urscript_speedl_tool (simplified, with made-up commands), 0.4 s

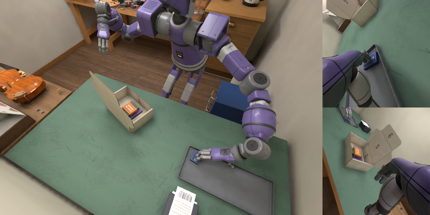R -341 525 848, -18 97 -17, 18 -14 -97, 64, tips 15 7 124, 21 87 125, 4 86 126, -12 87 122. L 257 730 216, -6 97 -22, 94 -2 -33, 96, tips 15 36 106, 21 -129 108, 4 -130 109, -13 -131 105. Base. Camera 747, 0 80 60, 100 0 0

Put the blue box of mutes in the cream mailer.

right: speedl(in_tool([0.000, 0.000, 0.000, 0.00, 0.00, 0.00]), a=5)
right: rq_move(84)
right: set_thumb([0.000, 0.000, 0.000])
right: set_index([0.000, 0.000, 0.000])
right: set_middle([0.000, 0.000, 0.000])
right: set_ring([0.000, 0.000, 0.000])
left: speedl(in_tool([-0.015, 0.003, -0.062, 0.00, 0.00, 0.00]), a=5)
left: rq_move(0)
left: set_thumb([0.000, 0.000, 0.000])
left: set_index([0.000, -0.002, -0.002])
left: set_middle([0.000, 0.000, 0.000])
left: set_ring([0.000, 0.000, 0.000])
set_base([0.000, 0.000, 0.000])
